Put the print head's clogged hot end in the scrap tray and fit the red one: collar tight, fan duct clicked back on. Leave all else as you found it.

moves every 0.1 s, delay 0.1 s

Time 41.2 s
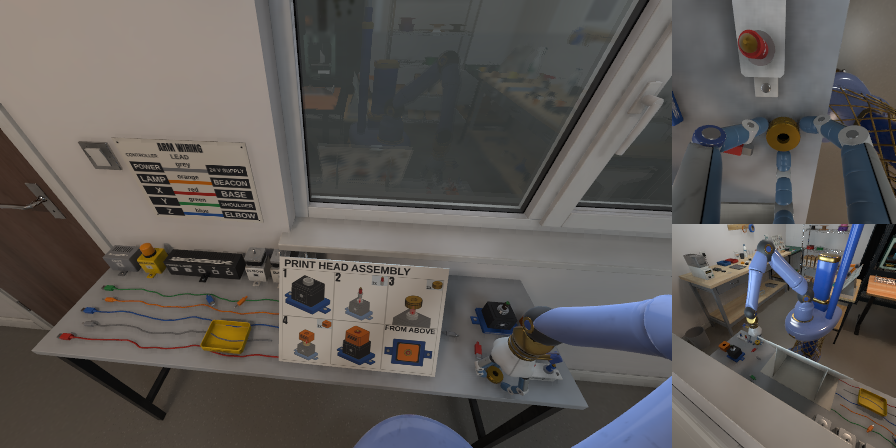C541 R604687320500600500444500417043t500470646i526515647m475514646e597557275

hold
R500488500
R500474500t500499500m499501500
R500460499
R501453501
R503452506
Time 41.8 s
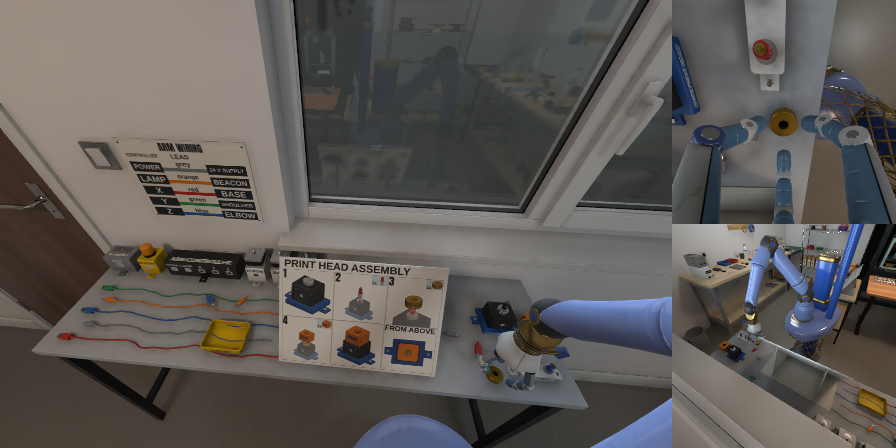C541 R604677320500600500444500417046t500469646i527515647m473515646e593552270

R506456513t500502500i497498499m502499500
R511466524t500508500i495497499m507496500
R516478535t500509500i495497500m505497500
R520489543t500504500
R522497546t500503500i497498500m504498500
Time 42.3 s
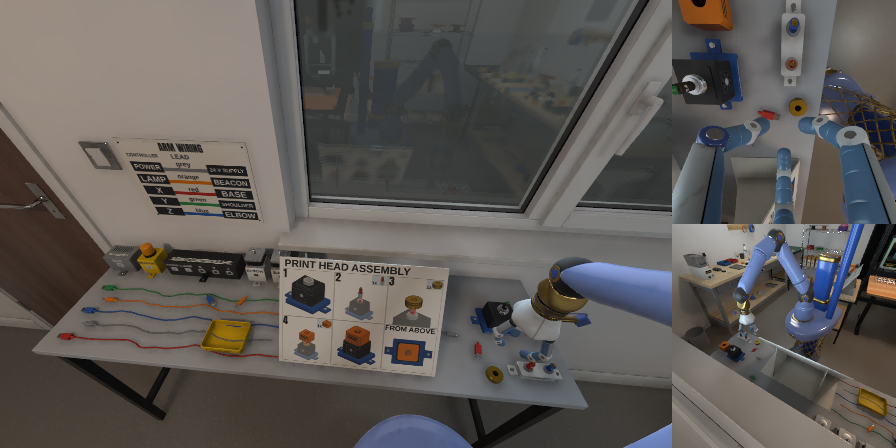C540 R609657329500600500444500417036t500475646i523513646m477513646e589548266

R522500548i497499499m503498499
R522501547t500505498i494496497m507496497
R518504540t500499500i499500500m501500500
R514508531t500503499i496498499m504498499
R509514519t500499501i501501502m498501502
